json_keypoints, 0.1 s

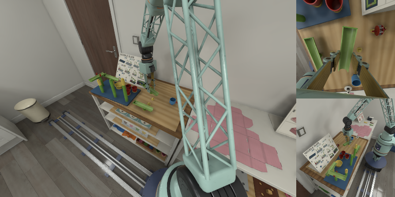R 717 -83 124, -16 -7 -98, 39 -92 0, 42. Base. Head -20 43. Camera 58 182 666, 69 -25 -68, -34 -94 0
{"arm": {"points": [736.6, -74.4, 242.1, 705.3, -54.3, 123.8, 729.2, -111.4, 124.0]}, "base": [0.0, 0.0, 0.000], "head": [-0.348, 0.752]}

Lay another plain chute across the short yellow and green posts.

{"arm": {"points": [758.9, -66.2, 257.1, 731.8, -43.5, 138.9, 745.0, -99.2, 139.0]}, "base": [-0.1, -0.1, 0.000]}
